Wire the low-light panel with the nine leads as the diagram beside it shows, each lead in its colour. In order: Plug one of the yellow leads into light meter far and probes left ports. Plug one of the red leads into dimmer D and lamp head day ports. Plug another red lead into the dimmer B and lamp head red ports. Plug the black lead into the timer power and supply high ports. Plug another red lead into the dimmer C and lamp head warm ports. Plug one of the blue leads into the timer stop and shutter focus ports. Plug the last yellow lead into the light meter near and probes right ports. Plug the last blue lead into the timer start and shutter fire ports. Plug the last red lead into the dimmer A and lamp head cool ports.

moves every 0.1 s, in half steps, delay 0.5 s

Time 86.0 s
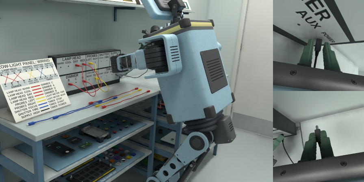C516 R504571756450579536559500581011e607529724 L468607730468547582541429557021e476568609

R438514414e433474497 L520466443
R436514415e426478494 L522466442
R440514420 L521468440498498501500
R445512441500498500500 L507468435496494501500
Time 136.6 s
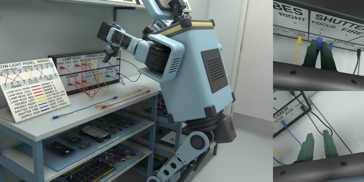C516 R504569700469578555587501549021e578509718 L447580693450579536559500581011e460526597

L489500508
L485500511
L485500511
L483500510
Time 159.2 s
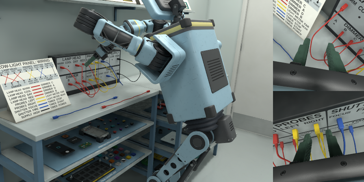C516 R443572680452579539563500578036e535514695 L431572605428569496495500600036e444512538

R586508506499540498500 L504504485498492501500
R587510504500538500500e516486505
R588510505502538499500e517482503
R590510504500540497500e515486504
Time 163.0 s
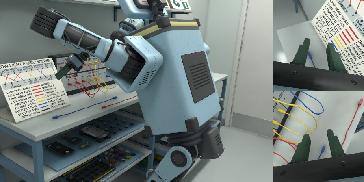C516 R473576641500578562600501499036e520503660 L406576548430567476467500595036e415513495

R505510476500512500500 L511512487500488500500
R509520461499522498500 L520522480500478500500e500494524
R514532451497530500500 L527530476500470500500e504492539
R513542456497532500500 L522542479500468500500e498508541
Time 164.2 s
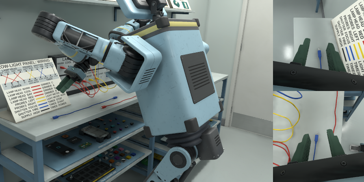C516 R475594629524579557592500461036e503515651 L410594543444567451434500575036e411520509

R490540507498512501500 L490536507502490499500e501520519
R495520504500506503500 L495518504
R498506501501502502500 L501506502500498500500
hold
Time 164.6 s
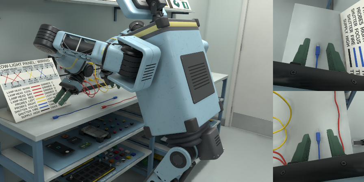C516 R471610633534579552584500446036e498527651 L406611546453566442422500563036e410532516

L500500500
hold
hold
R502508503500502500487 L498506497500502500487
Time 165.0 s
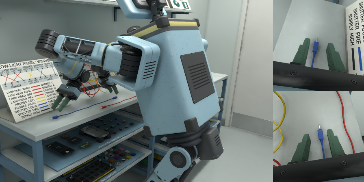C516 R469616634536579550581500441036e496532650 L405616547456567440419500559036e410535519

R505516506 L496516495
R506524508500504500500 L497526492
R506528505 L497528492
R505528504500502500500e496514498 L498526497
R501524502e498508497 L500522500
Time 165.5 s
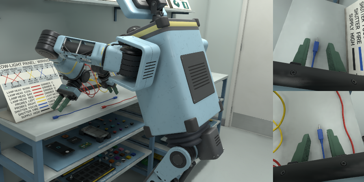C516 R469617634536579550580500441032e496532650 L405616547456567440419500559029e410535519

R499514498 L500516500
R500508500 L500508500
hold
hold
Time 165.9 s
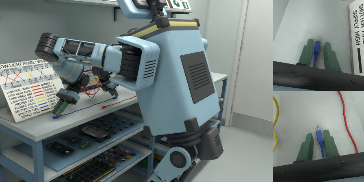C516 R471622635538579549579500439023e496536651 L404622545456567440419500559023e409539519

R500502500498500501477 L500500500500500500477
hold
R498502501500500500500
R498502504
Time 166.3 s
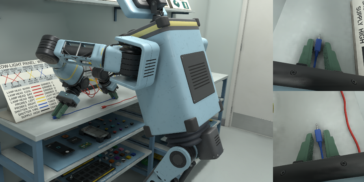C516 R471624635538579549579500439023e496537650 L404624545456567440419500559023e409540520

hold
hold
R498494501 L498494501
R498486501 L500484503
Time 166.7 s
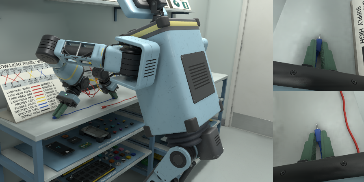C516 R471624635538579548579500439011e496537650 L404624545456567440419500559011e409540520

R499466498 L502464503
R498450494 L505450504
R497448492 L504450505
R496460495 L504462505500500500500
R497476500 L501478502
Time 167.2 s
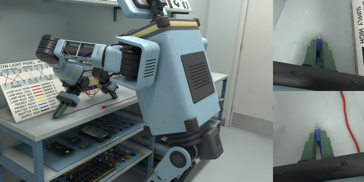C516 R470624635538579549579500439011e496537650 L404624545456567440419500559011e409540520

hold
L500500500
hold
hold
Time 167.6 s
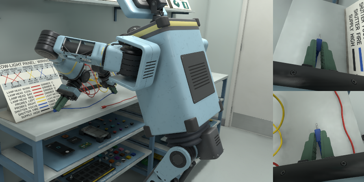C516 R470614634537579549579500439011e498530651 L405613546456567440420500559011e410534517

B500498500
B500493500
B500487500
B500481500
B500477500
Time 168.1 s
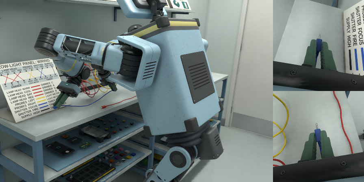C516 R470612634538579549579500439011e498529651 L405612547456567440420500559011e410533517

B500473500
B500470500
B500467500
B499466500
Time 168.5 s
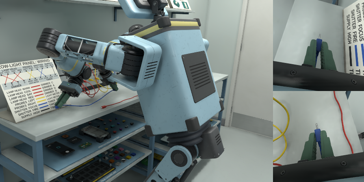C516 R472612638538579549579500439011e501529655 L408612551456567440420500559011e413533521

B499465500
B500464500
B500465500
B500467500
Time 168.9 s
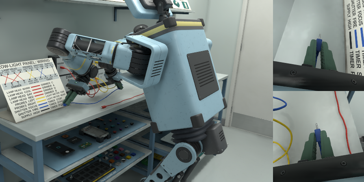C516 R480612649538579549579500439011e508529666 L416612561456567440420500559011e420533532

B500470500
B500473500
B500477500
B500482500
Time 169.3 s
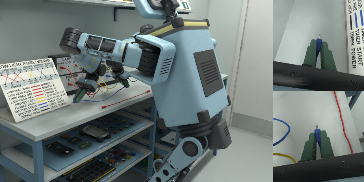C516 R490612661537579549579500439011e518529679 L425612574456567440420500559011e430533545

B500486500
B500491500
hold
hold
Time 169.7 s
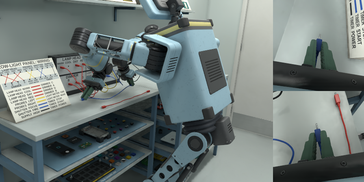C516 R497612671537579549579500439011e525529689 L432612584456567440420500559011e437533555

hold
R500496500500496500500 L504496502500504500500
R504490502500490500500 L510492510502510499500
R507482503500482500500 L517486517503518498500
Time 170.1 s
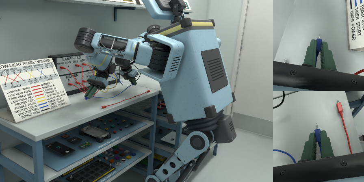C516 R499612675537579549579500439011e527529692 L435612588456567440420500559011e439533558

R511476502500474500500 L525484521502526496500
R514472505500466500500 L529482526502532496500
R515470507500462500500 L530480528502534496500
R515470507502462499500 L533482528504536495500
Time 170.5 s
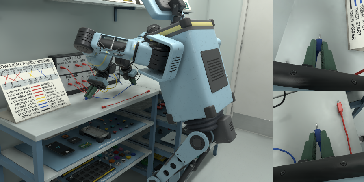C516 R499611675536579550581500442011e528528692 L435611588454567442422500562011e439532558

R515472507502464499500 L533482528504536495500
R515472507502464499500e527466513 L533482528504536495500
R515472507500462500500e532460514 L532482531504536495500
R511470512500464500500 L533480542502534496500
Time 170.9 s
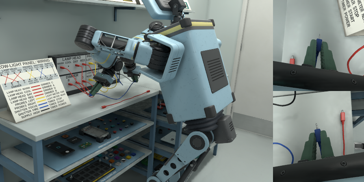C516 R502606676524579556592500460011e530524694 L441607593445569453435501576011e440530559

R504470522502466499500 L532478558502534496500e514476532
R496470535500468497500 L529478578500536497500e523476545
R490468544500468500500 L528476596502536499500
R488468548500468500500 L528476606502536499500
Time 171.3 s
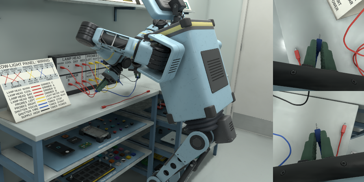C516 R505599677505579561600500492011e538514698 L449603600437573474462500593011e442525561

R488470548500470500500 L528478606500536500500
R486468549500470500500e570498538 L526476607500538500500
R486468549500470500500e573516546 L529476608502538499500e532488544
R486468549501470502500e574516540 L529474608503536500500
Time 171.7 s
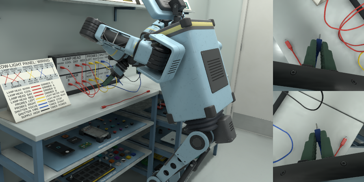C516 R505592684489579561598500517011e549508704 L456598617434574492489500599011e446520571

R486468549503470500500e571512533 L530474609501536502500
R487468547502470499500e572524534 L529476608500536500500
R487466547500470500500e571528530 L528476606502536499500
R485470548500470500500 L524482601500536500500
